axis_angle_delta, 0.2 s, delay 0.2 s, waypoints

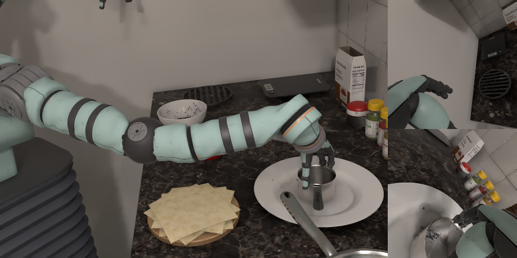R 390 -743 967, 0 0 -100, 100 0 0, 75, tips 11 -5 105, 18 83 106, 3 82 106. L 455 -56 1291, 0 0 -100, -100 0 0, 81, tips 13 10 103, 18 -89 104, 3 -89 105. Camera -336 -1147 1499, 62 65 -44, 68 -72 -12

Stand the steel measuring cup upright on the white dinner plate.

right position: 0.0 0.0 0.1; rotation: -0.95 0.31 -0.02 0.3; gripper: 8.1; thumb: 0.0 -0.2 0.0; index: 0.0 0.2 0.0; middle: 0.0 0.4 0.0
left position: 0.0 0.0 0.0; rotation: -0.85 -0.53 -0.08 0.1
